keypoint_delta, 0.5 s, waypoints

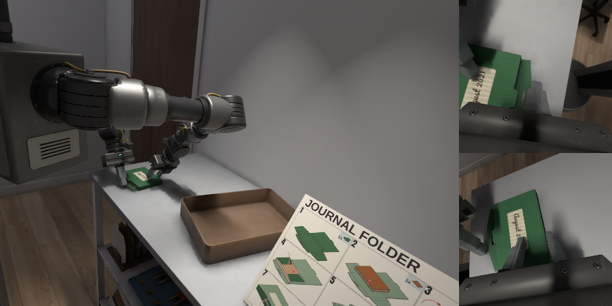R -249 529 1035, -50 81 31, 69 16 70, 40. L -347 536 950, 35 86 -36, -71 0 -71, 0. Base. Camera 561, 5 35 94, 99 -14 0

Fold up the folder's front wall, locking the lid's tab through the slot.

R499503500504502502498501495 L505492505499501499505501505 B500500500
